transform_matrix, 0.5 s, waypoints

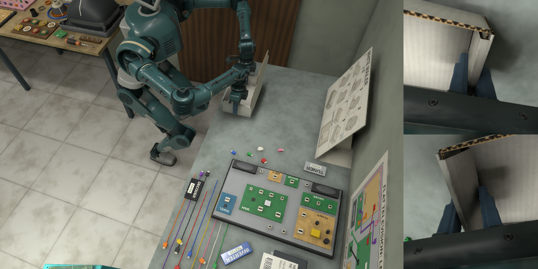R 470 -153 760, -1 -16 -99, 2 99 -16, 23. L 467 53 744, 6 -4 -100, 2 100 -3, 9. Base. Camera 705 -1056 1876, -25 52 -81, 94 33 -7
right matrix: -1.000 0.019 -0.008 0.470 0.020 0.987 -0.161 -0.153 0.005 -0.161 -0.987 0.760; gripper: 0.023
left matrix: -0.998 0.023 0.064 0.467 0.021 0.999 -0.036 0.053 -0.065 -0.035 -0.997 0.744; gripper: 0.009
base: 0.000 0.000 0.000

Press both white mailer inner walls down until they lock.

right matrix: -1.000 0.020 -0.005 0.470 0.020 0.977 -0.211 -0.157 0.001 -0.211 -0.977 0.764; gripper: 0.000
left matrix: -0.997 0.028 0.074 0.466 0.027 1.000 -0.013 0.053 -0.074 -0.011 -0.997 0.738; gripper: 0.000
